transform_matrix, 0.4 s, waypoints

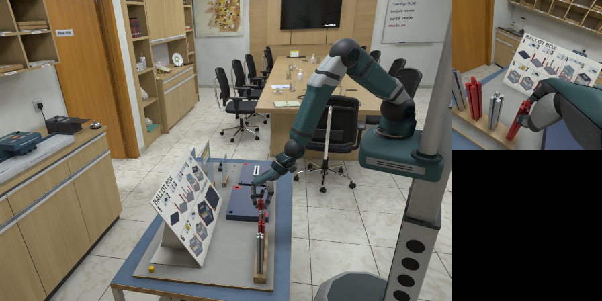R 402 457 174, -15 34 -93, 91 41 0, 5, tips 15 33 124, 15 62 125, 7 44 70. Base. Camera -14 1274 807, 52 -75 -41, -83 -55 -4
matrix: -0.380 0.913 -0.150 0.402 0.849 0.408 0.335 0.457 0.367 0.000 -0.930 0.174; gripper: 0.005; thumb: 0.015 0.033 0.124; index: 0.015 0.062 0.125; middle: 0.007 0.044 0.070
base: 0.000 0.000 0.000

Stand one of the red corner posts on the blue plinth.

matrix: -0.380 0.913 -0.149 0.401 0.849 0.408 0.335 0.457 0.367 0.001 -0.930 0.211; gripper: 0.000; thumb: 0.017 0.050 0.119; index: 0.018 0.045 0.119; middle: 0.007 0.044 0.066
